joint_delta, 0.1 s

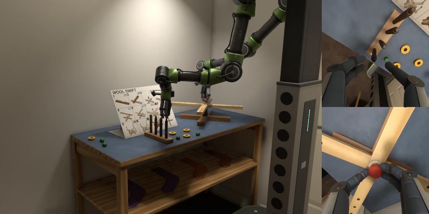R joints -10 37 38 23 -107 36, 587 -94 951, 1 -1 -100, 90 -44 1, 23, tips 0 -22 145, 12 19 146, -12 19 146. L joints 46 2 91 39 -102 80, 390 444 959, 0 -1 -100, 51 -86 0, 43, tips 0 31 146, 12 -30 147, -12 -30 146. Torso joints 838. Base. Camera -816 1487 1351, 75 -62 -21, -64 -77 0

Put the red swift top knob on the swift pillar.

R501508475498516492486t500509497i500490497m500492498 L500500500500500500501t500500500i500500500m500499500 B500500500
